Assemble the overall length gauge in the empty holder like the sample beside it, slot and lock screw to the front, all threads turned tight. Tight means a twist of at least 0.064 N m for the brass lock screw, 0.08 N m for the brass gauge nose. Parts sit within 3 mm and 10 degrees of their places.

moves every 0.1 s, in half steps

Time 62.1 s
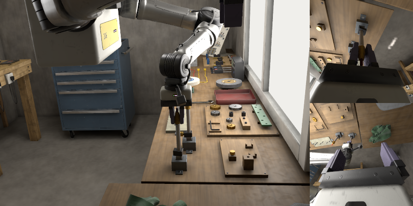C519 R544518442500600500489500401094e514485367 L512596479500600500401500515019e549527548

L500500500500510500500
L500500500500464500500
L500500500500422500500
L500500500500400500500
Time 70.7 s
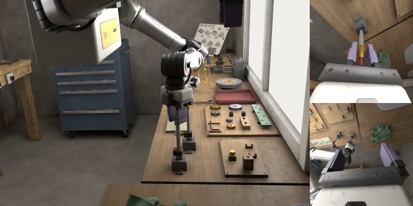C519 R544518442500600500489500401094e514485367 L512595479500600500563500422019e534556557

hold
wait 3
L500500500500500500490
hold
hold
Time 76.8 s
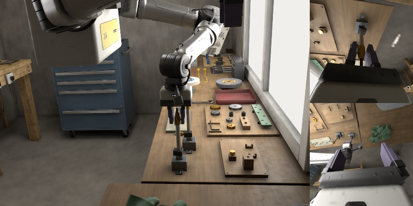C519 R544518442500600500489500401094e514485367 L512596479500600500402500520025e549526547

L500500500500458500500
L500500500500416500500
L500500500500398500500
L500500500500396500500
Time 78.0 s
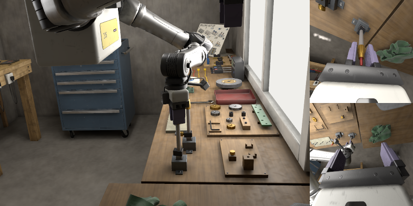C519 R544518442500600500489500401094e514485367 L512595479500600500528500404025e538551556

L500500500500418500500
L500502500500438500485
L500502500500464500500
L500500500500490500500
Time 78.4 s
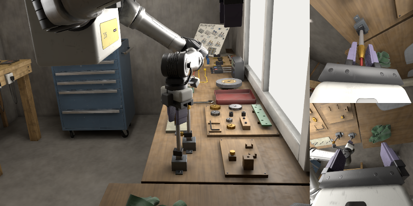C519 R544519442500600500489500401094e514485367 L512596479500600500562500422022e534556557

L500500500500536500500
L500500500500578500500
L500500500500600500500
L500500500500604500500
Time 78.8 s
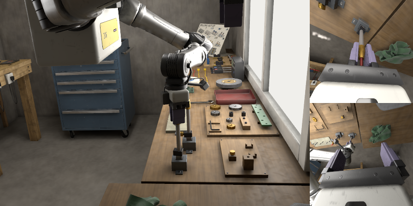C519 R544518442500600500489500401094e514485367 L512596479500600500513500401017e538551556

L500500500500604500500
L500500500500604500500
L500500500500604500500
L500500500500604500500
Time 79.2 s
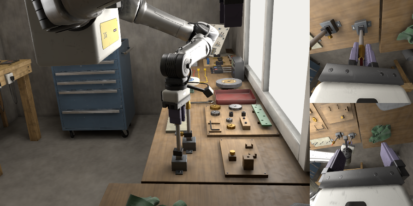C519 R544519442500600500489500401094e514485367 L512596479500600500442500419017e543541553

L500500500500604500500
L500500500500604500500
L500500500500604500500e516462485
L500500500500600500500
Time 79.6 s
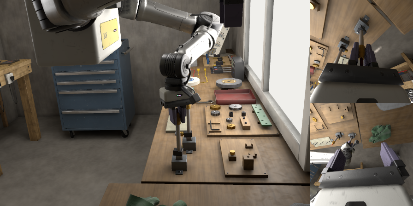C519 R544519442500600500489500401094e514485367 L512596479500600500402500479017e547532550

L500500500500582500500
L500500500500562500510
L500500500500538500508
L500500500500512500500
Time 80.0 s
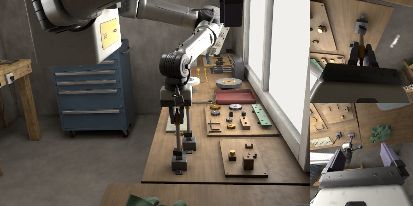C519 R544518442500600500489500401094e514485367 L512596479500600500402500518022e549526547

L500500500500464500500
L500500500500422500500
L500500500500400500500
L500500500500396500500
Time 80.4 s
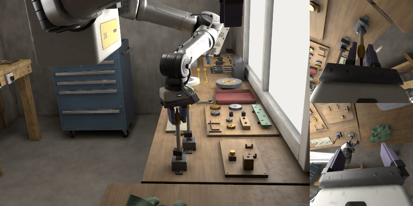C519 R544518442500600500489500401094e514485367 L512596479500600500407500464025e548531550

L500500500499394498500
L500500500499396498500
L500500500500396500500e476550518
L500500500500396500500
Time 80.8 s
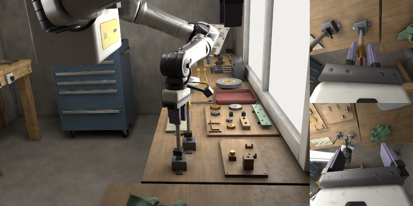C519 R544518442500600500489500401094e514485367 L512596479500600500456500410025e544541553

L500500500500396500500
L499500498499396498500
L500500500500396500500
L500500500500400500500
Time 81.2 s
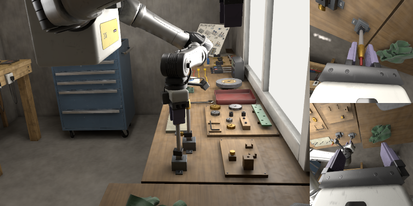C519 R544518442500600500489500401094e514485367 L512595479500600500528500404025e538550556

L500500500500418500500
L500502500500438500485
L500500500500464500500
L500500500500482500500
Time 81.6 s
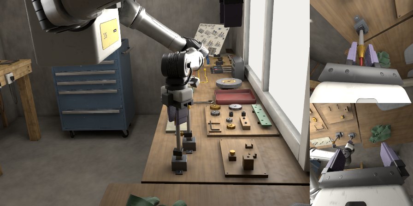C519 R544519442500600500489500401094e514485367 L512595479500600500563500422025e534556557

hold
hold
hold
hold
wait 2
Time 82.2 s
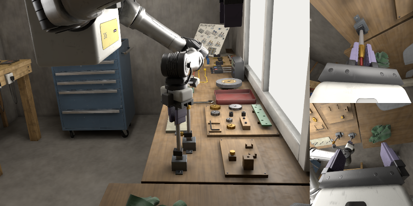C519 R544518442500600500489500401094e514485367 L512596479500600500564500423017e534557557

L500500500500542500500
L500500500500582500500
L500500500500602500500
L500500500500604500500
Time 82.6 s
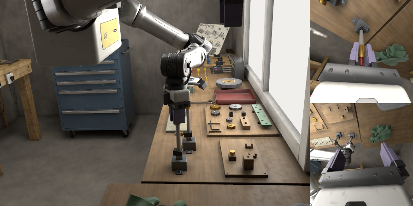C519 R544518442500600500489500401094e514485367 L512596479500600500523500403017e538550556

L500500500500604500500
L500500500500604500500
L500500500500604500500
L500500500500604500500
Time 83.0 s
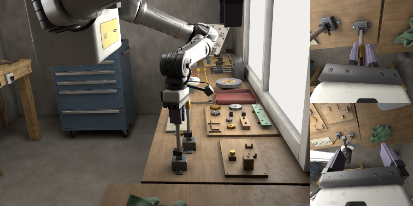C519 R544519442500600500489500401094e514485367 L512596479500600500450500413017e544540553

L500500500500604500500
L500500500500604500500e517462486
L500500500500604500500
L500500500500600500500
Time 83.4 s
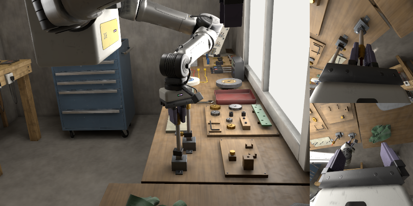C519 R544519442500600500489500401094e514485367 L512596479500600500404500471017e548532550

L500500500500582500500
L500500500500560500510
L500500500500538500508
L500500500500512500500
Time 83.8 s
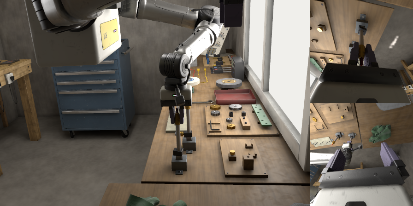C519 R544518442500600500489500401094e514485367 L512596479500600500401500517020e549526547

L500500500500464500500
L500500500500422500500
L500500500500400500500
L500500500500396500500
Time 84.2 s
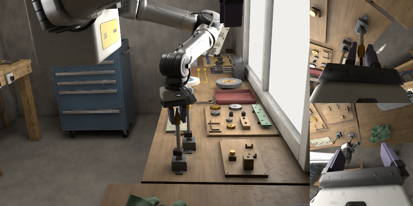C519 R544518442500600500489500401094e514485367 L512596479500600500404500473025e548531550

L500500500500396500500
L500500500500396500500e477550520
L500500500499396498500
L500502500499396498500
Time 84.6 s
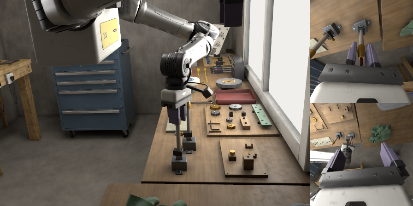C519 R544518442500600500489500401094e514485367 L512595479500600500447500415025e543541554

L500502500500396500500
L499500498500396500500
L500500500500396500500
L500500500500400500500
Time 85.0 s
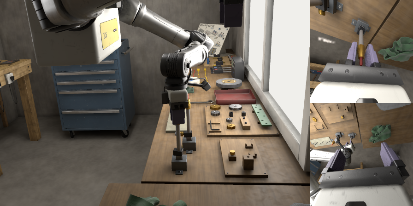C519 R544518442500600500489500401094e514485367 L512596479500600500520500402025e538550556

L500500500500418500500
L500500500500438500485
L500500500500462500500
L500500500500490500500
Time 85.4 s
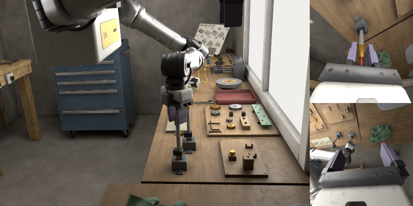C519 R544518442500600500489500401094e514485367 L512596479500600500562500422025e534556557

L500500500500536500500
L500500500500578500500
L500500500500600500500
L500500500500604500500
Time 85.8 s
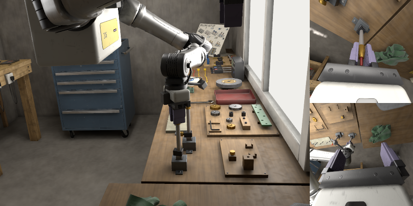C519 R544518442500600500489500401094e514485367 L512596479500600500522500403017e538550556

L500500500500604500500
L500500500500604500500
L500500500500604500500
L500500500500604500500
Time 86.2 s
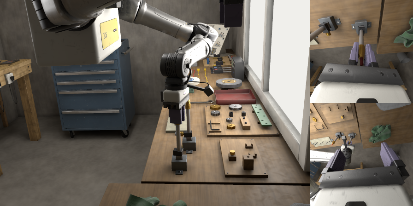C519 R544519442500600500489500401094e514485367 L512596479500600500450500413017e544540553

L500500500500604500500
L500500500500604500500
L500500500500604500500e516462485
L500500500500602500500
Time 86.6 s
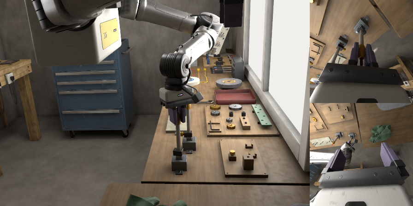C519 R544519442500600500489500401094e514485367 L512596479500600500404500470017e548531550

L500500500500584500500
L500500500500562500510
L500500500500536500508
L500500500500518500500
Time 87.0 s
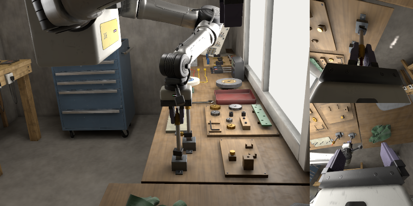C519 R544518442500600500489500401094e514485367 L512596479500600500401500517017e549526547

hold
hold
hold
hold
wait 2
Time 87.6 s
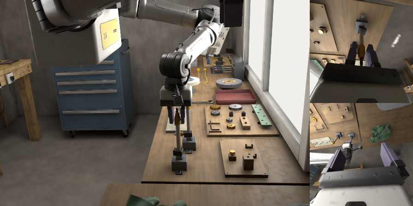C519 R544518442500600500489500401094e514485367 L512596479500600500402500520025e550525547

L500500500500458500500
L500500500500418500500
L500502500500398500500
L500500500500396500500
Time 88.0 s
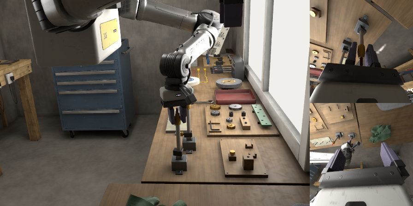C519 R544518442500600500489500401094e514485367 L512596479500600500404500474025e548531550

L500500500500394500500
L500500500500396500500
L500500500500396500500e476550518
L500500500499396498500
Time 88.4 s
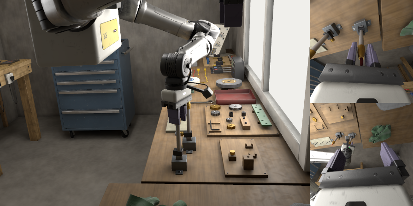C519 R544518442500600500489500401094e514485367 L512595479500600500448500415025e544540553

L498502501499396498500
L499500498500398500500
L500500500500396500500
L500500500500400500500
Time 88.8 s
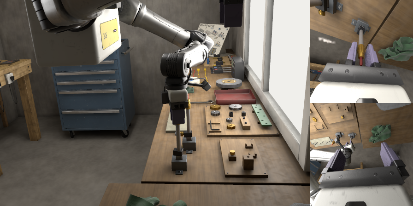C519 R544518442500600500489500401094e514485367 L512595479500600500519500402025e538550556

L500502500500416500500
L500500500500438500484
L500500500500464500500
L500500500500490500500
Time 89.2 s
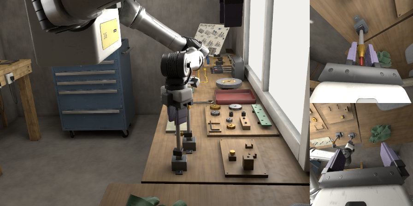C519 R544518442500600500489500401094e514485367 L512596479500600500562500421025e534556557

L500500500500538500500
L500500500500584500500
L502500499500610500500
L502500499500614500500
